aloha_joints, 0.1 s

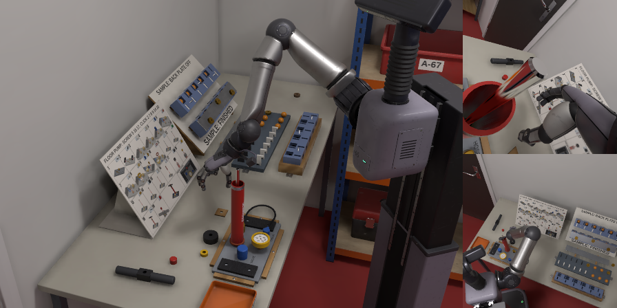R joints 139 37 12 124 44 36 -66, 475 -203 188, 0 0 -100, 98 -18 0, 60, tips 13 3 105, 20 75 105, 6 75 105, -8 34 55. Torso joints 827. Base. Camera 814 1074 1126, -25 -81 -53, -96 29 0
[2.422, 0.654, 0.208, 2.169, 0.765, 0.636, -1.150, 0.74, 0.013, 0.003, 0.105, 0.020, 0.075, 0.105, 0.006, 0.075, 0.105, -0.008, 0.034, 0.055, 0.827, 0.000, 0.000, 0.000]

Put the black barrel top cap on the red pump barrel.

[2.337, 0.702, 0.197, 2.094, 0.576, 0.479, -1.240, 0.74, 0.013, 0.003, 0.104, 0.019, 0.075, 0.105, 0.005, 0.075, 0.105, -0.008, 0.034, 0.055, 0.827, 0.000, 0.000, 0.000]
